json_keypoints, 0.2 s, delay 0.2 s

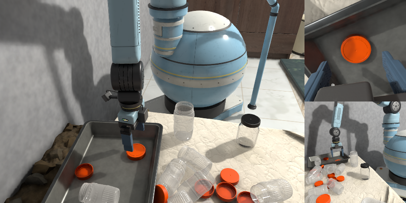R 593 437 77, 0 0 -100, 76 65 0, 88. Camera 833 977 618, -41 -71 -57, -85 52 -4
{"arm": {"points": [593.5, 437.6, 197.3, 551.8, 402.1, 77.6, 634.6, 472.0, 77.0]}}

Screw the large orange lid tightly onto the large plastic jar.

{"arm": {"points": [594.4, 437.9, 178.0, 554.4, 403.8, 58.2, 634.2, 471.1, 57.9]}}
